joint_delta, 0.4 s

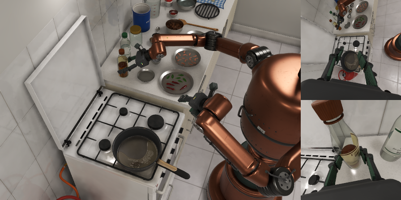R joints 4 65 14 86 -137 49 25, 623 -709 69, 74 -38 -56, -46 -89 0, 58. L joints 91 41 -40 79 -71 85 -84, 544 -70 412, 2 -68 -73, -54 61 -58, 56. Torso joints 418. Camera 1040 672 1529, -25 -58 -78, -92 40 0

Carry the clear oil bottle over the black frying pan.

R500509506507507511502496 L500501500501500500500500
